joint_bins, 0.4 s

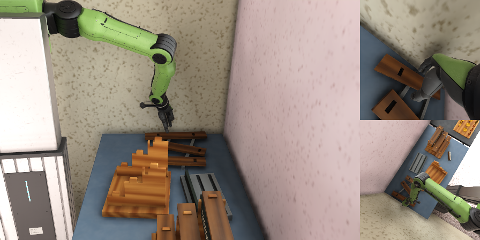R joints -55 70 95 -26 71, 221 -553 74, -19 -25 -95, 96 -24 -13, 66, tips 15 7 125, 24 88 125, 6 88 125, -10 40 66. Torso joints 818. Base. Camera -1164 -334 800, 88 -18 -44, -18 -98 4

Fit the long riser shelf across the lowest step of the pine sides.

150 110 85 180 78 177 128 128 128 128 128 128 128 128 128 128 128 128 128 128 128 128
